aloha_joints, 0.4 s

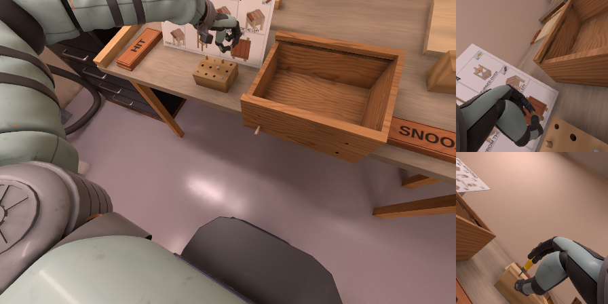R joints 19 47 8 131 42 -50 38, 568 -274 869, 68 19 -71, 68 18 71, 43, tips 13 12 105, 18 67 106, 4 67 105. L joints 100 81 -91 95 99 -39 24, 649 291 809, 5 -1 -100, -90 44 -5, 0, tips 15 -29 90, 16 -46 92, 5 -36 59. Torso joints 107. Base. Head 27 50. Camera 222 35 1178, 29 29 -91, 43 -89 -15
[1.749, 1.422, -1.588, 1.655, 1.736, -0.682, 0.412, 0.00, 0.015, -0.029, 0.090, 0.016, -0.046, 0.092, 0.005, -0.036, 0.059, 0.325, 0.825, 0.132, 2.291, 0.730, -0.872, 0.659, 0.53, 0.013, 0.012, 0.105, 0.018, 0.067, 0.106, 0.004, 0.067, 0.105, 0.107, 0.000, 0.000, 0.000, 0.471, 0.872]

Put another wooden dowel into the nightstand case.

[1.759, 1.401, -1.504, 1.623, 1.476, -0.518, 0.479, 0.00, 0.015, -0.031, 0.089, 0.016, -0.043, 0.091, 0.005, -0.036, 0.059, 0.325, 0.826, 0.133, 2.291, 0.730, -0.872, 0.659, 0.53, 0.013, 0.011, 0.105, 0.018, 0.067, 0.106, 0.004, 0.067, 0.105, 0.107, 0.000, 0.000, 0.000, 0.470, 0.871]
